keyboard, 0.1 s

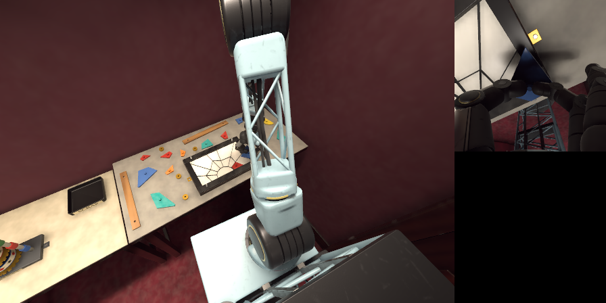R 124 778 606, 3 100 1, 100 -3 -4, 7, tips 0 -17 157, 30 99 175, 0 13 160, -30 100 174. Base. Head -24 52. Camera 1705, 0 79 62, 100 0 0

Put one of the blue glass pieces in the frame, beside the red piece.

> a4 f10 s3 e1 x7
